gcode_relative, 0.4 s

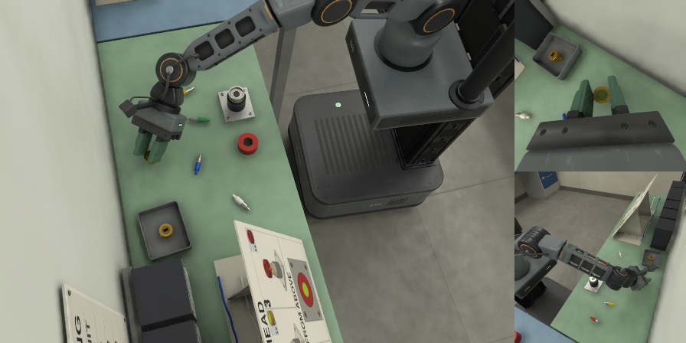R 739 257 55, 45 68 -58, 77 -62 -13, 27. Camera 628 717 1009, -11 -37 -92, -99 16 5

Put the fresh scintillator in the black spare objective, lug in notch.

G91 G1 X-47.4 Y-28.9 Z17.5 A1.1 B4.9 C-28.7 S16.8
